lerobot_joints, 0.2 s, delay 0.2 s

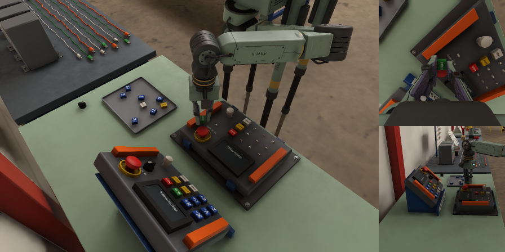R joints -89 108 73 119 66 94 -83, 584 163 112, 1 -1 -100, -76 66 -1, 19. Torso joints 572. Base. Camera 962 545 716, -41 -49 -77, -74 67 -3
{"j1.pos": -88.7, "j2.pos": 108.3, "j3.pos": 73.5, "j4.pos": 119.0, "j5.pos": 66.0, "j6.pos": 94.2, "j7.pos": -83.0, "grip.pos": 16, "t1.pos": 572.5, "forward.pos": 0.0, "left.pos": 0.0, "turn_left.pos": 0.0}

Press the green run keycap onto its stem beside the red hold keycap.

{"j1.pos": -101.9, "j2.pos": 109.6, "j3.pos": 75.7, "j4.pos": 115.8, "j5.pos": 66.3, "j6.pos": 93.5, "j7.pos": -97.7, "grip.pos": 0, "t1.pos": 572.3, "forward.pos": 0.0, "left.pos": -0.1, "turn_left.pos": 0.0}
